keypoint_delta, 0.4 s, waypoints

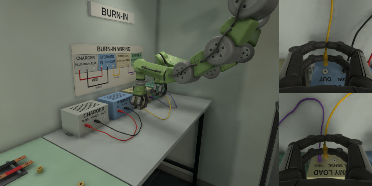R 144 319 1135, 0 100 1, -56 1 -83, 0, tips 18 -7 130, 18 6 130, -18 11 128, -18 -12 128. L 6 358 982, -1 100 0, -56 -1 -83, 0, tips 19 8 130, 18 -6 130, -18 -11 129, -18 12 129. Base. Camera 397, 0 25 97, 100 -1 0

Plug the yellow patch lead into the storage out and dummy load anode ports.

R500500500500500500500500500t500513490i500477482m500481487r500521487 L491500503497501497504501503t500485489i500523482m500522485r500479486 B500500500
